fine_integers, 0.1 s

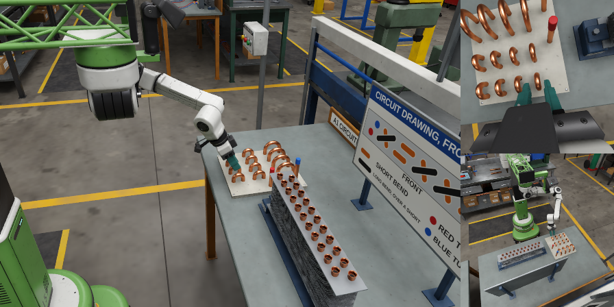R 704 183 85, 46 0 -89, 0 -100 0, 29. Base. Camera 426 -890 856, 20 81 -55, 97 -22 2
70445,18291,8474,30499,16,7499,2878,0,0,0

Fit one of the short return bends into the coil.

70545,18281,8019,30502,30,7495,2878,3,3,3
